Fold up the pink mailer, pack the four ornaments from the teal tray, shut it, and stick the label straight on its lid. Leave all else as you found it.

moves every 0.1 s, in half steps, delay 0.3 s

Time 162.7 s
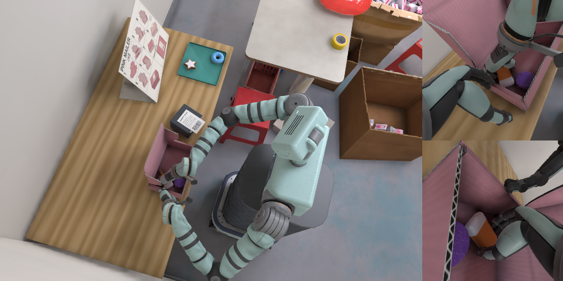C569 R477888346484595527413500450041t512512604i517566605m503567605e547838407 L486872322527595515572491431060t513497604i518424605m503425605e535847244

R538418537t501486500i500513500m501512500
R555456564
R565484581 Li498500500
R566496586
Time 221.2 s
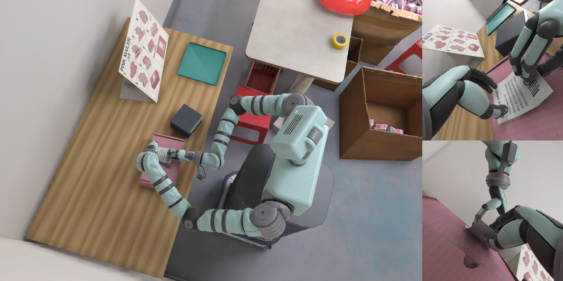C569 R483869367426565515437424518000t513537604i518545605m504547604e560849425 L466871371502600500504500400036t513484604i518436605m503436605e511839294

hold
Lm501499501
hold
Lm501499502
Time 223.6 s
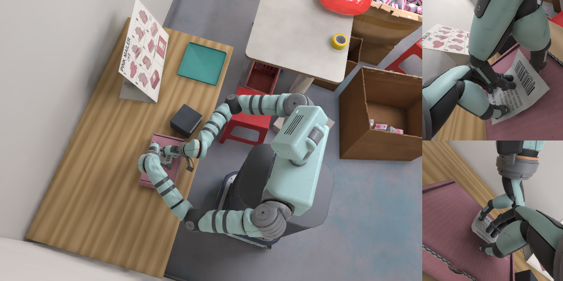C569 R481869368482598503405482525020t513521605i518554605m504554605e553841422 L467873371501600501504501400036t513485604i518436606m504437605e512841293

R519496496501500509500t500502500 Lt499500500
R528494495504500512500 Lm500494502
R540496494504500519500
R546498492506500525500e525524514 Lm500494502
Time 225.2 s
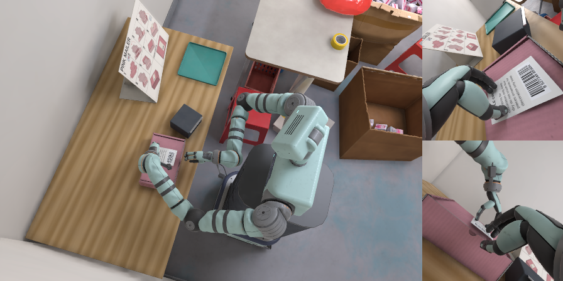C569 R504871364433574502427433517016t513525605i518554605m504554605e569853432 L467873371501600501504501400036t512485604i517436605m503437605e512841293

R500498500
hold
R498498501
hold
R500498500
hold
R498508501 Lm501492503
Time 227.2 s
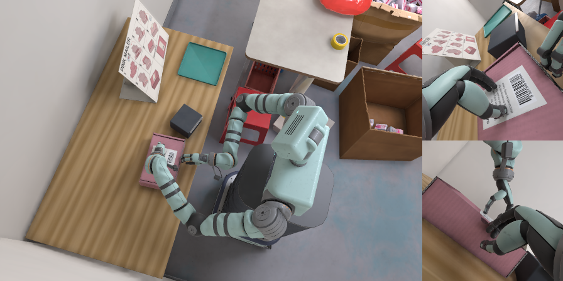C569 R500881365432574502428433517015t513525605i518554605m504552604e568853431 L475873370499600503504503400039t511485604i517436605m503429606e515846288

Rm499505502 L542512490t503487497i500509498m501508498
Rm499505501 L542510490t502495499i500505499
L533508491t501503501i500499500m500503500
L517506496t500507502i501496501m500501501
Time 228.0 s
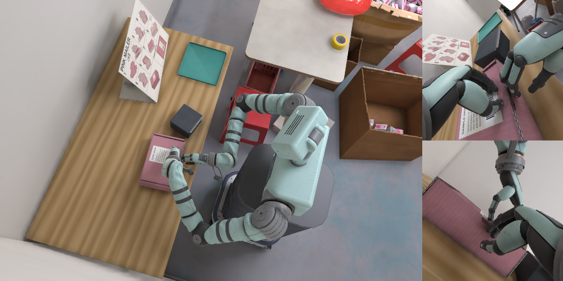C569 R500881365433574502428433517016t513525605i518554605m503553605e568853431 L489874367500600502504502400020t513473602i517443604m503439603e520851281

Lt500513501m500495502
Rm499505501 Lt500512500i500501500
Li500504500m501494502
hold
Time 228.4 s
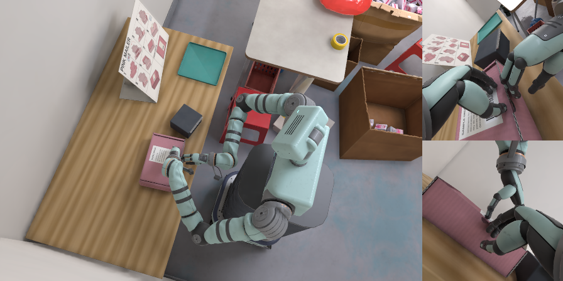C569 R500881365433574502427433517017t513525605i518554605m504554606e568853431 L489873367500600502504502400036t513484605i518433606m503439605e519850281

Lt500504500
R504488502 L502498499t500501500
R511466502 L500478500496500498500t500499500i500501499
R509444506e496490512 L496456491498498497500t500494500m500495501
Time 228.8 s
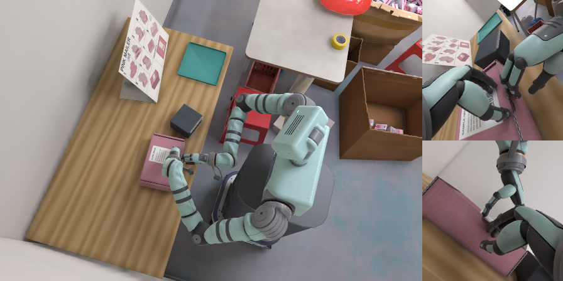C569 R500881365433574502427433517017t513525605i518554605m503554605e568853431 L489873367500600502504502400043t513492605i518435606m504437605e519850281

R498424514m501498499e487476519 L491442470499492498500t500493500m500501499
R490418534500498500500m501496499e487458541 L483442448502484499500t500494500m499503498
R491434563499492496500e499436574 L477446433503480500500e500482448
R494450585500486493500e514418598 L474452425504478502500t500498500
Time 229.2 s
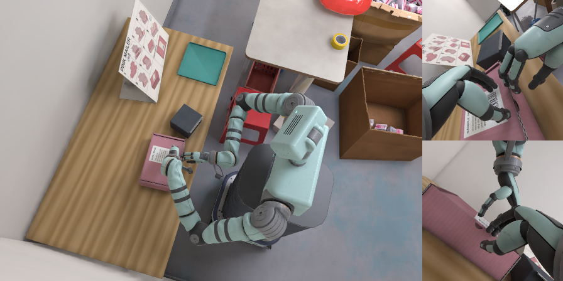C569 R501873366433574502427434517019t513525605i518554605m503558606e567851434 L488868366501600501506501400043t513490605i518437605m504432607e516846278

R497460596500484493500e529406602 L472452426504476502500m500501500
R496464598500486493500e540400594 L473454428503476500500
R497464593500486493500e548400581 L476456431504478502500
R498468580500488493500e548412564 L480464441502480503500
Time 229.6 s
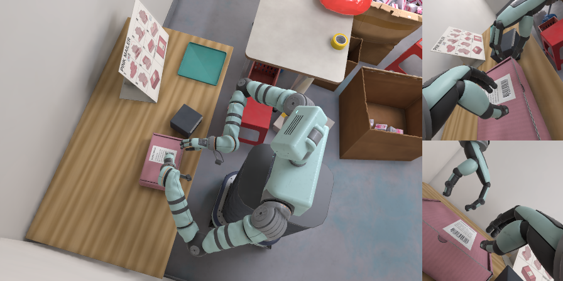C569 R499860381436577497424437511017t513525605i518554605m504555605e570834453 L483857351500600504521504402037t513486605i518437605m503435605e517842265

R499474564499490496500e542432541 L484470453501486502500
R499484543500494497500 L490480468500490500500
R499492520 L497490485
L500496497
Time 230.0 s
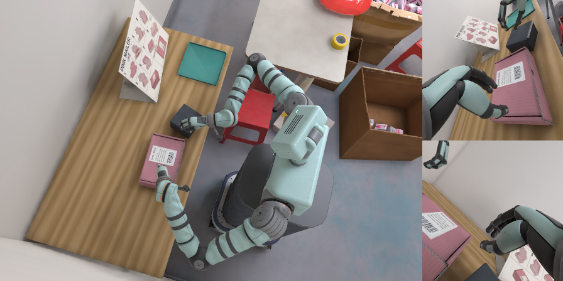C569 R498853400441580490420441504017t513525605i518554605m504555605e580815468 L477848337497600506536507407037t513485605i518437605m503436605e519837255

R502498499500500500500
hold
hold
hold
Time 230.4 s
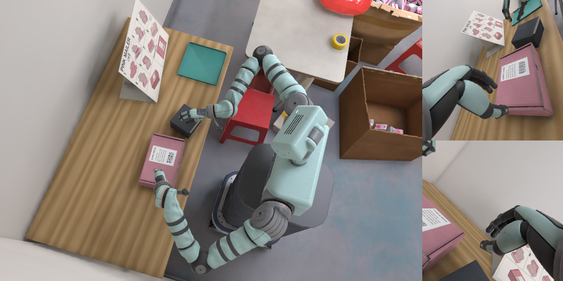C569 R498852404442580489419441502017t513525605i518554605m504555605e582812469 L476846334497600506539507408037t513485605i518437605m503436605e519836254

hold
hold
hold
hold
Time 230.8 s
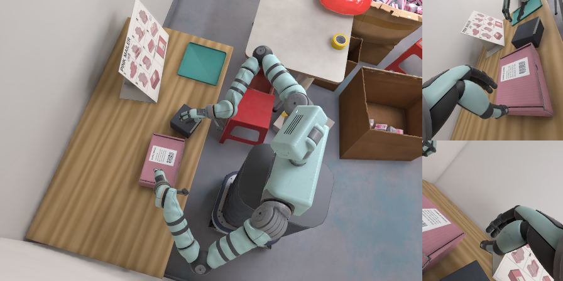C569 R498852403442580489419441502017t513525605i518554605m504555605e582813469 L476846334497600506539507408037t513485605i518437605m503436605e519836254

hold
hold
hold
hold
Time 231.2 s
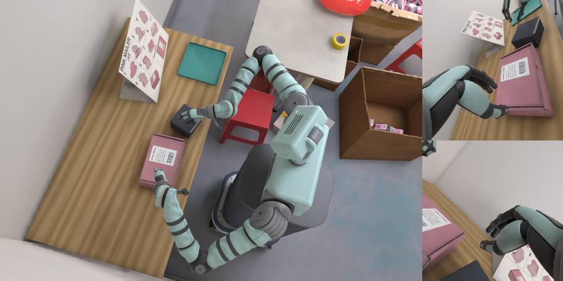C569 R498852403442580489419441502017t513525605i518554605m504555605e582813469 L476846334497600506539507408037t513485605i518437605m503436605e519836254

done
